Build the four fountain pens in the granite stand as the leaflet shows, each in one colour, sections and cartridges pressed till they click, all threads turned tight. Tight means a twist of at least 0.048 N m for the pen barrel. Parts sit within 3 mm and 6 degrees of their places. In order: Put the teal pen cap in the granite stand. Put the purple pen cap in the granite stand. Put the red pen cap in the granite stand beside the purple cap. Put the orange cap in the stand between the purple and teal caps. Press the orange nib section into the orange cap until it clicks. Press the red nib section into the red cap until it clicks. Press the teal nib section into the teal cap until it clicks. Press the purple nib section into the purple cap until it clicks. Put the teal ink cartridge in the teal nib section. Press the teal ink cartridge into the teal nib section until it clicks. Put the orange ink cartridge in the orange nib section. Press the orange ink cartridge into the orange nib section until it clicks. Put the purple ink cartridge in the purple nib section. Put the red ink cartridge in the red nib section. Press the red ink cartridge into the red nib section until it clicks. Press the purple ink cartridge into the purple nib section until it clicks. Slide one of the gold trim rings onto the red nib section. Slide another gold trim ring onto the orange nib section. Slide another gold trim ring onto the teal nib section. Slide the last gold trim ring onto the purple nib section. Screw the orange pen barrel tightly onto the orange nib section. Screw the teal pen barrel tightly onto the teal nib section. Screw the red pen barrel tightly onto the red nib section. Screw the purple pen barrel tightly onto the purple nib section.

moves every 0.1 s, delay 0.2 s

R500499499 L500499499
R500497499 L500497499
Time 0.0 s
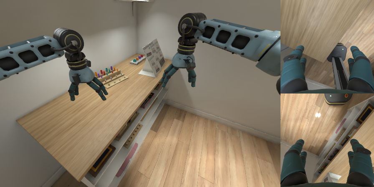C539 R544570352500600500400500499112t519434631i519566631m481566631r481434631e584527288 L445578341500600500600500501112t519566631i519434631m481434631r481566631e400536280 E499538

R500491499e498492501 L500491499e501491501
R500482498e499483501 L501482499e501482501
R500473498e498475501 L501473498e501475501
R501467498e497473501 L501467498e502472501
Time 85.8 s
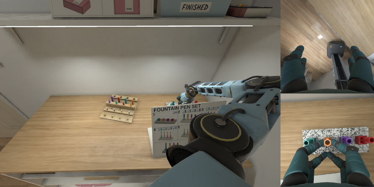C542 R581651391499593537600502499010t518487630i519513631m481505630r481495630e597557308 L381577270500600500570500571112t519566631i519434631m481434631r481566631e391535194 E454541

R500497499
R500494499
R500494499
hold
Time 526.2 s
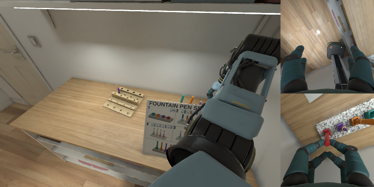C542 R620626374500600500414500551007t519488630i519511631m481505630r481496630e580532320 L381576269500600500570500571112t519566631i519434631m481434631r481566631e391534194 E454541

R498496500500488500500t499500500i500499500m500499500r500499500
R499496499t500498500i500502500m500502500r500498500
R500496499t500496500i500504500m500504500r500496500
Rt500494500i500505499m500510500r500490500
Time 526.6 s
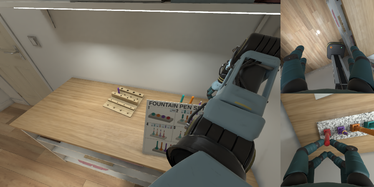C542 R619625374500600500408500539011t519486630i519513632m481506630r481493631e581531320 L381576269500600500570500571112t519566631i519434631m481434631r481566631e391534194 E454541

Rt500493500i500506499m500510500r500490500
Rt499497501i500504500m500509501
Rt499501500i500502500r500495500
hold
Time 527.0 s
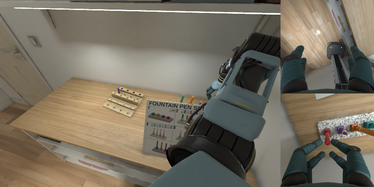C542 R619624374500600500408500539023t519480630i519519631m481516630r481484631e581531320 L381576269500600500570500571112t519566631i519434631m481434631r481566631e391534195 E454541

Rt500501500
R499497499500493500500t500498500i500502500m500503500r500497500
R497492499500480500500
R494488499500463500500
R491486499501449500500
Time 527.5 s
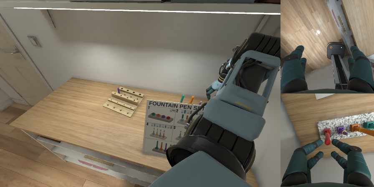C542 R619624374500600500406500535023t518481631i519519631m481519631r481481631e581531319 L381576269500600500570500571112t519566631i519434631m481434631r481566631e391534194 E454541

R490487498501439500500
R490488496500435500500
R491490494500434500500
R491491492500434500500
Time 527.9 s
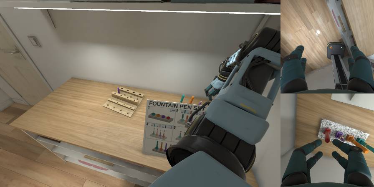C542 R616620374500600501403500475025t518479631i519521631m481520631r481479631e583527315 L381576269500600500570500571112t519566631i519434631m481434631r481566631e391534195 E454541

R493491491500434500500
R495491489500433500500
R496492489500438500500
R498493490500446500500
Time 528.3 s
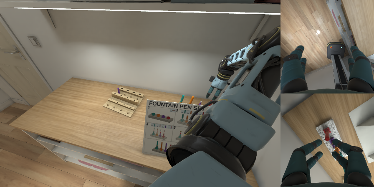C542 R613617372500600500450500413025t518479631i519521631m481520631r481479631e586525310 L381576269500600500570500571112t519566631i519434631m481434631r481566631e391534195 E454541

R499495492500461500500
R500497495500478500500
hold
hold
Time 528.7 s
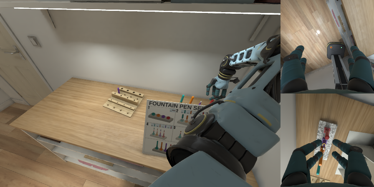C542 R612615369500600500508500400025t518479631i519521631m481520631r481479631e588524306 L381576270500600500570500571112t519566631i519434631m481434631r481566631e391534195 E454541

hold
B501500500
B507504502
B518510506
